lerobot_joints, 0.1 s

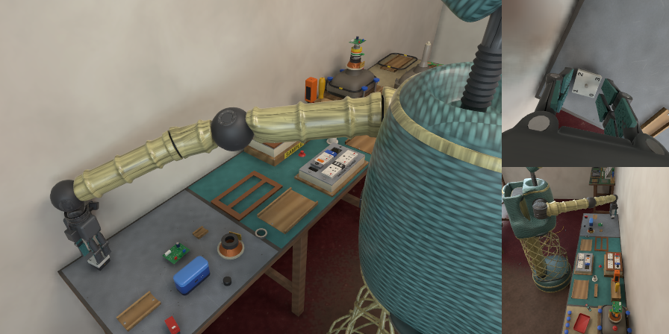R joints 85 -14 63 30 -71 -73 -47, 933 213 63, 1 -1 -100, -100 2 -1, 53. Torso joints 718. Camera 124 647 933, 38 -70 -61, -89 -44 -6
{"j1.pos": 84.8, "j2.pos": -13.5, "j3.pos": 63.1, "j4.pos": 30.2, "j5.pos": -70.6, "j6.pos": -73.0, "j7.pos": -46.7, "grip.pos": 47, "t1.pos": 717.6}

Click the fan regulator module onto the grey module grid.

{"j1.pos": 84.5, "j2.pos": -13.6, "j3.pos": 63.0, "j4.pos": 30.0, "j5.pos": -70.6, "j6.pos": -72.9, "j7.pos": -46.8, "grip.pos": 47, "t1.pos": 717.5}
